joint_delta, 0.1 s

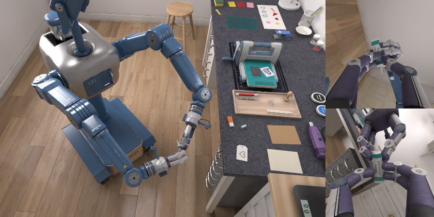R joints 109 -7 50 -79 73 88, 739 70 107, 23 97 -4, 52 -9 85, 14, tips 0 -18 130, 12 12 130, -12 13 131. L joints 134 7 78 76 -57 63, 714 83 125, 40 -82 -41, 19 -36 91, 4, tips 0 12 145, 12 -4 145, -12 -15 147. Torso joints 487. Camera 1023 -292 1002, -47 39 -79, 64 77 0

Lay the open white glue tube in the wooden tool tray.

R500500500500500500486t500508496i500494497m500493497 L500500500500500500496t500494498i500500500m500508498
